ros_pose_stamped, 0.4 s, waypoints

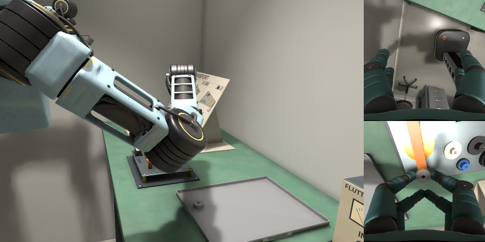R 474 -68 75, 4 -2 -100, 45 89 0, 19, tips 18 -19 131, 19 16 131, -19 6 127, -19 -5 127. L 281 382 273, 0 0 -100, 0 -100 0, 112, tips 19 66 131, 19 -66 131, -19 -66 131, -19 66 131. Base. Camera 11 -693 373, 57 78 -26, 81 -58 2
right_pose: {position: {x: 0.4738, y: -0.0683, z: 0.0751}, orientation: {x: 0.233, y: 0.972, z: -0.004, w: 0.023}}
right_gripper: {position: 0.0186}
right_thumb: {thumb_x: 0.0182, thumb_y: -0.0187, thumb_z: 0.1310}
right_index: {index_x: 0.0186, index_y: 0.0160, index_z: 0.1306}
right_middle: {middle_x: -0.0186, middle_y: 0.0061, middle_z: 0.1266}
right_ring: {ring_x: -0.0186, ring_y: -0.0054, ring_z: 0.1269}
left_pose: {position: {x: 0.2812, y: 0.3823, z: 0.2732}, orientation: {x: 1.000, y: 0.001, z: -0.001, w: 0.000}}
left_gripper: {position: 0.1117}
left_thumb: {thumb_x: 0.0186, thumb_y: 0.0661, thumb_z: 0.1310}
left_index: {index_x: 0.0186, index_y: -0.0661, index_z: 0.1310}
left_middle: {middle_x: -0.0186, middle_y: -0.0661, middle_z: 0.1310}
left_ring: {ring_x: -0.0186, ring_y: 0.0661, ring_z: 0.1310}
base: {forward: 0.0000, left: 0.0000, turn_left: 0.000}

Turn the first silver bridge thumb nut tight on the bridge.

right_pose: {position: {x: 0.4759, y: -0.0577, z: 0.0750}, orientation: {x: -0.043, y: 0.999, z: 0.002, w: 0.024}}
right_gripper: {position: 0.0286}
right_thumb: {thumb_x: 0.0182, thumb_y: -0.0247, thumb_z: 0.1313}
right_index: {index_x: 0.0186, index_y: 0.0218, index_z: 0.1308}
right_middle: {middle_x: -0.0186, middle_y: 0.0136, middle_z: 0.1280}
right_ring: {ring_x: -0.0186, ring_y: -0.0136, ring_z: 0.1282}
left_pose: {position: {x: 0.2813, y: 0.3824, z: 0.2732}, orientation: {x: 1.000, y: 0.001, z: -0.001, w: 0.000}}
base: {forward: -0.0001, left: 0.0000, turn_left: 0.000}
